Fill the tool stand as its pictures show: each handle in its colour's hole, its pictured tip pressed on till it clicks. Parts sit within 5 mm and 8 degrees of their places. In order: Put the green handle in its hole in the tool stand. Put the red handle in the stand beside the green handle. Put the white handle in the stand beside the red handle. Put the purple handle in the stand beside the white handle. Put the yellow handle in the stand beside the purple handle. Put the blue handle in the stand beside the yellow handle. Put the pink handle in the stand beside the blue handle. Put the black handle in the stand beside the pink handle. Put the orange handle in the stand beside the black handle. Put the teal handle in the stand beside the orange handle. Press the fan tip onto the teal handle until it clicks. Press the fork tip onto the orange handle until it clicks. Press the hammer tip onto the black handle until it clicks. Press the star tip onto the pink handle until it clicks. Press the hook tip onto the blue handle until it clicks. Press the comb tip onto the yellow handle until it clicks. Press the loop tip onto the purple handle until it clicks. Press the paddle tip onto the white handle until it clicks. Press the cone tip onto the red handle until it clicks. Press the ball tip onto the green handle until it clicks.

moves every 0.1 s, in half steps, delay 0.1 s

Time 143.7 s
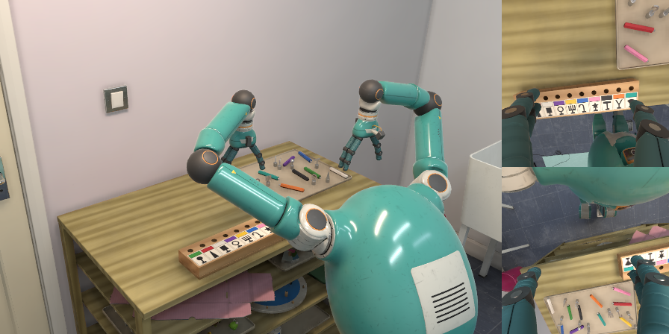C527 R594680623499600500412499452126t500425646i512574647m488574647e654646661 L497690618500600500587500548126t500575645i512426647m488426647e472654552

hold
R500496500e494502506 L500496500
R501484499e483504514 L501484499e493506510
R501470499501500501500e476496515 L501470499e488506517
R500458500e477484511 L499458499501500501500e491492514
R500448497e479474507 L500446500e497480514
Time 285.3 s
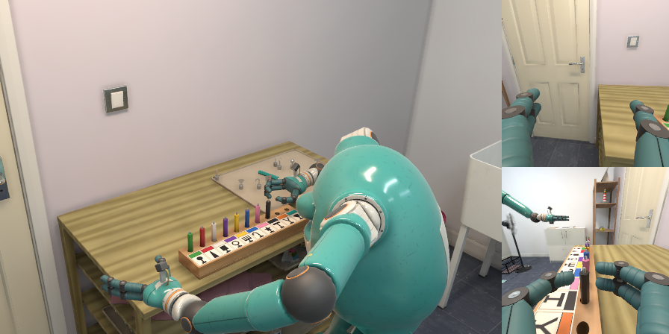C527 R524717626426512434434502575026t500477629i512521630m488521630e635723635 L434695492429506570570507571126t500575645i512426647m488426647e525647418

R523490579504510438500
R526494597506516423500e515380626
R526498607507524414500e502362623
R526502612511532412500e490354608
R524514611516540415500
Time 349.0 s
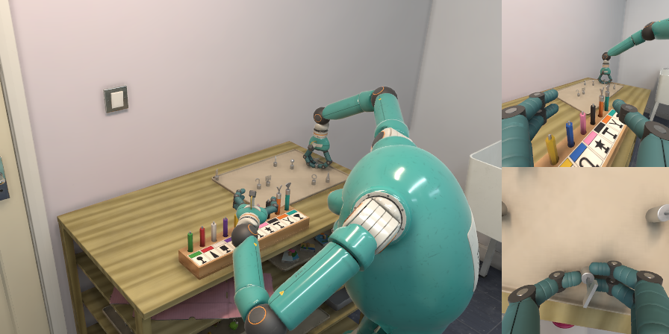C527 R578744735500600500418500558007t500488628i512513630m488511629e625651688 L509701591517506598598507483079t500549645i512452647m488452647e511705460

R500498500i500496498
R500486500t500502499m500499500
R500470500
R500448500
R500432500
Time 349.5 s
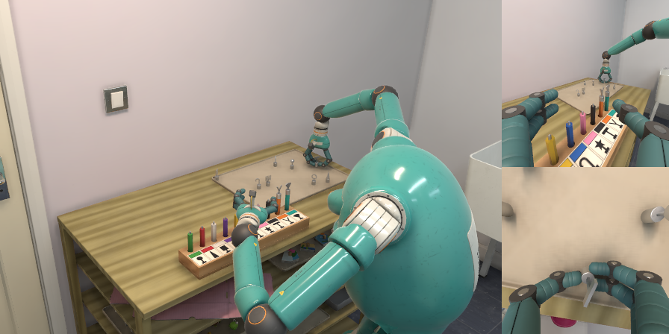C527 R578740735500600500418500557007t500488628i512513630m488511630e626648687 L509701591517506598598507483079t500549645i512452647m488452647e511705460

R493424495501496498500
R486426487501490498500
R475440478498480499500
R462458468498470499500
R448470455498458499500
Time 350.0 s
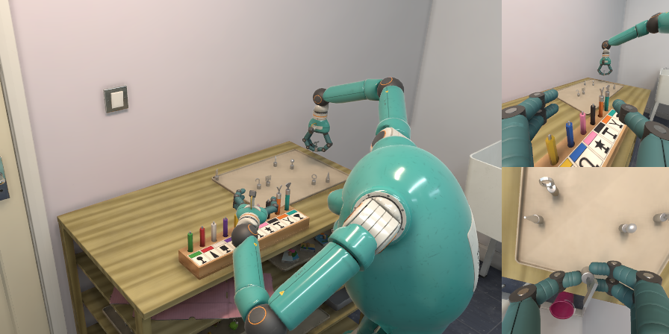C527 R574721732500600500412500548007t500488628i512513630m488511630e628641685 L509700591517506598598507483079t500549645i512452647m488452647e511705460

R436476441498446499500
R427478427499436497500
R420478414498428499500
R417476405498420499500
R420478399496414498500
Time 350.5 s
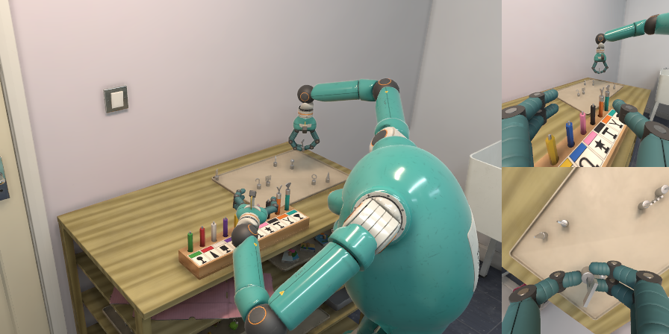C527 R555715713502600499400501492007t500488628i512513630m488511630e622645687 L509701591517506598598507483079t500549645i512452647m488452647e511705460

R423478396496414498500e447524512
R429478394496414500500
R434478392496414500500
R440486388496414498500
R445488386494414499500
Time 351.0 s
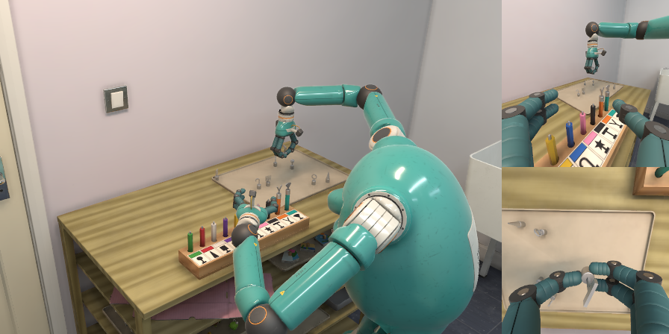C527 R535709684504600499438501422007t500488628i512513630m488511630e606653689 L509701591517506598598506483079t500549645i512452647m488452647e511705460

R450492384494416499500
R456496382494416499500
R460498377494414499500e417522481
R465500375493414501500
R471500378493416501500
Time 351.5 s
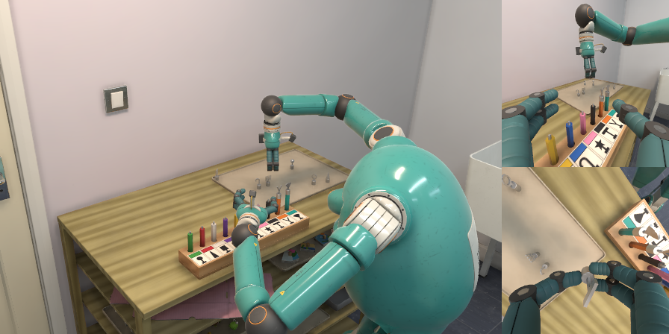C527 R522707651506600497515497401007t500488628i512513630m488511630e583660684 L509700591517506598598507483079t500549645i512452647m488452647e511705460

R478502386493418501500
R484500397493424501500e430504465
R490500413494434499500e444488469
R494504430494442499500e454494471
R495514447493454501500e468508479
